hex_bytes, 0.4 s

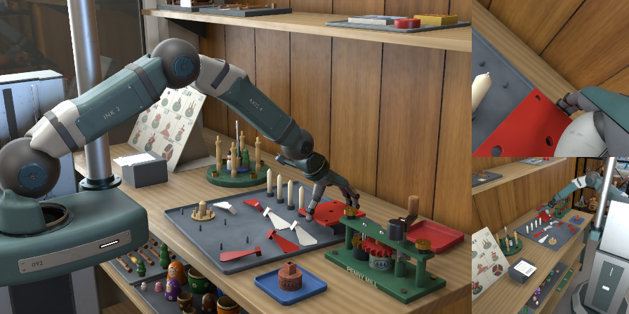R 222 596 1337, 0 100 0, 89 0 46, 96, tips 16 -21 118, 21 112 121, 4 108 125. Base. Camera 637, -1 31 95, 100 3 0

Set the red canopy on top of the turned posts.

7BF3186CC80181881A0007F87F27FA800800800800800800800800800
